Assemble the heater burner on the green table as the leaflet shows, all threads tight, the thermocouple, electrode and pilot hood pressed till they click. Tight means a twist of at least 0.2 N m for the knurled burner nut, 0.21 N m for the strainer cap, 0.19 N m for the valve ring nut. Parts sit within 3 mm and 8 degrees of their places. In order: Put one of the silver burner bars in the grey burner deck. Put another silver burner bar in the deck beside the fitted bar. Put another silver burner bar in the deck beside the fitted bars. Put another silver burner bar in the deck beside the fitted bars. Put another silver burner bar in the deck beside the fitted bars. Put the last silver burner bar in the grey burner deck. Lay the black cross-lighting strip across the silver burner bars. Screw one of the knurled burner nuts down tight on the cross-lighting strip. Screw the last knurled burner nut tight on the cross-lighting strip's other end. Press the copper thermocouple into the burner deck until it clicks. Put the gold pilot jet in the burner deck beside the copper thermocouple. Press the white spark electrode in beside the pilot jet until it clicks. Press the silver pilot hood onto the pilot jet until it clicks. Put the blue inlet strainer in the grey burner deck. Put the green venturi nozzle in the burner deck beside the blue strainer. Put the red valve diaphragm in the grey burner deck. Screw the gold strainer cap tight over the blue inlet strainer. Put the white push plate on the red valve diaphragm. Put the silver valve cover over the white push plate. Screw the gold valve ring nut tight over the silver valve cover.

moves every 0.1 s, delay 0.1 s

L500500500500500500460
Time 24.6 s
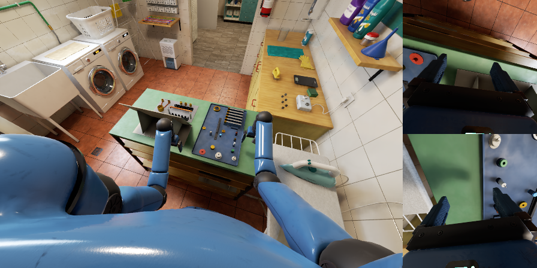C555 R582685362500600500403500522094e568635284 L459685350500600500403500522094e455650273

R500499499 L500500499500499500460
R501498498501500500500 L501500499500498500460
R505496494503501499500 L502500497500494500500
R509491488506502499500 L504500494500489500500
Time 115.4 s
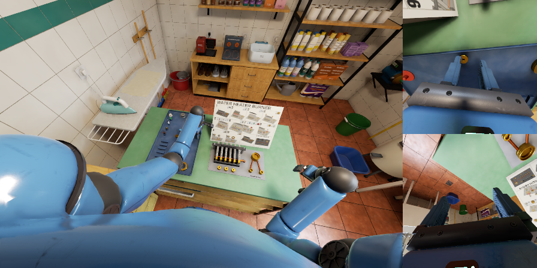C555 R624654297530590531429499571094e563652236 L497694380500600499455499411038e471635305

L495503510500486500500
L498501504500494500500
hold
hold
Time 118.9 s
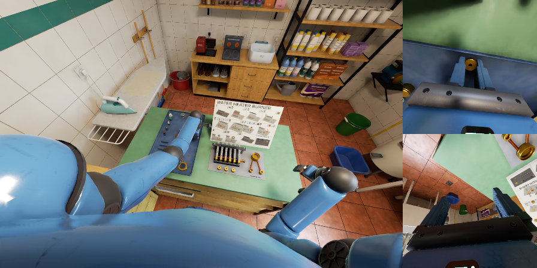C555 R624654297530590531429499571094e563652236 L494708385499600500481500402023e471631311

L518454486500484500500
L529457476500474500500
L539468469500464500500
L544483466499460500500
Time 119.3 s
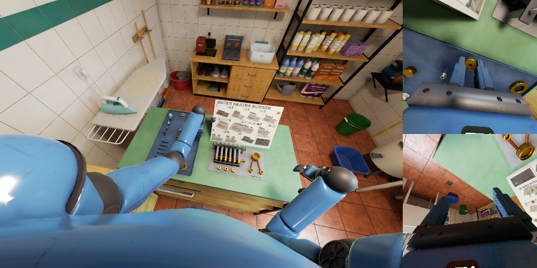C555 R624654297530590531429500571094e563652236 L501690380500600501506501400023e473635305

L543494467499460500500
L536499472500466500500
L528500478500474500500
L517500486499483499500
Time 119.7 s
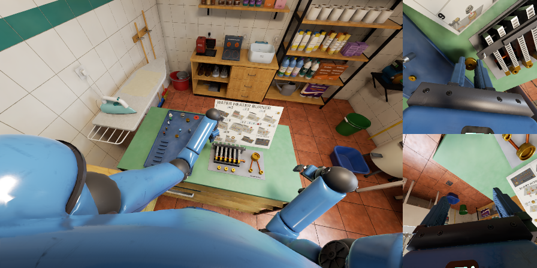C555 R624654297530590531429499571094e563652236 L519685366499600500559501419023e479638298

L509500493500492499500
L503500498500497500500
hold
hold
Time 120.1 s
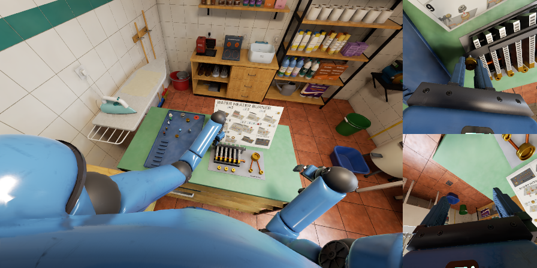C555 R624654297530590531429499571094e563652236 L524686362500600500571500430023e481638296

hold
L500504499
L500509499
L500509499
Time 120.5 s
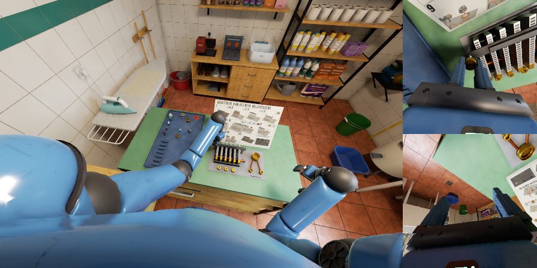C555 R624654297530590531429499571094e563652236 L524686362500600500571500430023e481638296

L499506499
hold
hold
hold
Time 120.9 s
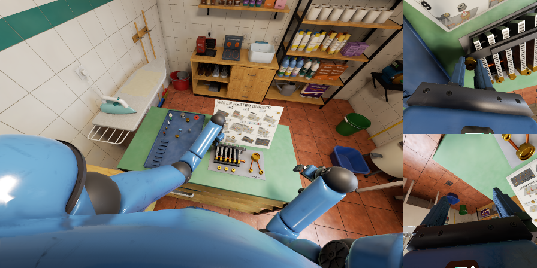C555 R624654297530590531429500571094e563652236 L524689362500600500571500430023e480638296

L500502500
L500504500
L500504500
L500504500
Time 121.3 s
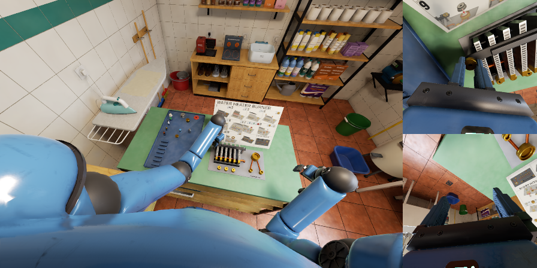C555 R624654297530590531429499571094e563652236 L524691362500600500571500430023e480638296

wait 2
L500500499
hold
L500500499500503500500
L500500500500516500500
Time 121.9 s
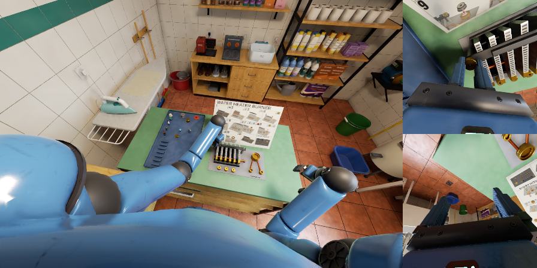C555 R624654297530590531429499571094e563652236 L524691362500600500571500430023e480638296

L500500500500532500500
L500500501500545499500
L500500501500554499500
L500500501500558500500
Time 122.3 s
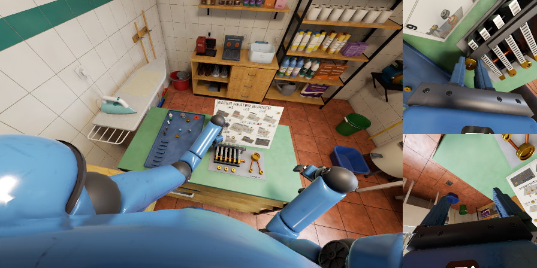C555 R624654297530590531429500571094e563652236 L524691362500600500544500410023e480638296

L501500501500558500500
L501500501500558500500
L501500501500558500500
L502500500499559500500
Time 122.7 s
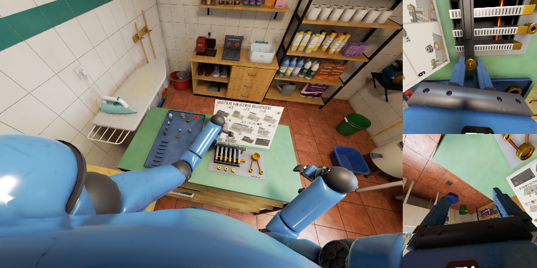C555 R624654297530590531429500571094e563652236 L524691363500600500460500408023e480638296

L502500500499559500500
L502500499500558500500
L502500499500558500500
L502500498499559500500
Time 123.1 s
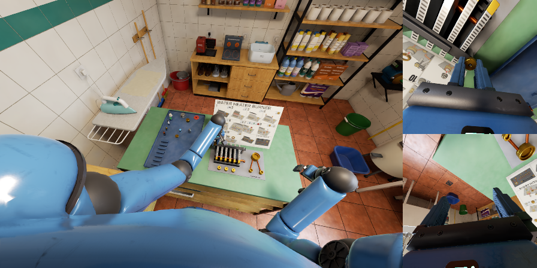C555 R624654297530590531429500571094e563652236 L525692364500600501401500484023e481638296

L502500498500558500500
L502500498500558500500
L502500497499559500500
L501500497500558500500
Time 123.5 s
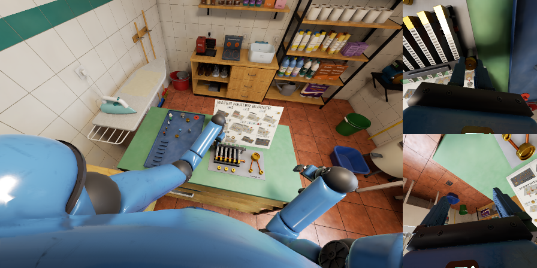C555 R624654297530590531429500571094e563652236 L526692364500600501425500566023e481637297

L501500497500558500500
L500500497500558501500
L500500497500558501500
L499500497500558500500
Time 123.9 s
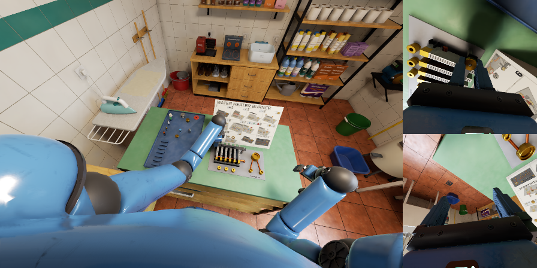C555 R624654297530590531429500571094e563652236 L526692363500600500504500600023e481638296

L499500497500558500500
L499500498500559500500
L498500498500559500500
L498500498500558500500
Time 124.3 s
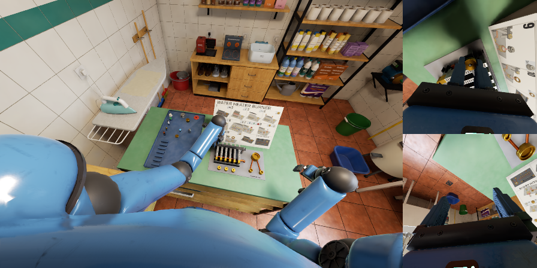C555 R624654297530590531429500571094e563652236 L525692362500600500580500560023e481638296

L498500499500557500500
L498500499500551500500
L499500499500542500500
L499500499500524500500
